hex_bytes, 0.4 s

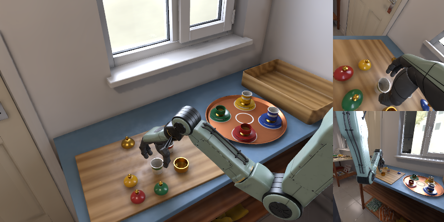R -67 698 632, 0 100 0, -77 0 63, 67, tips 19 13 149, 31 99 150, 8 99 150, -13 48 79. Base. Camera 1543, -3 60 80, 100 4 0

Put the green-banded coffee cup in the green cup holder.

8027FB9068008008007D880085D8008007D38008017D77F38007FA7E6800800800
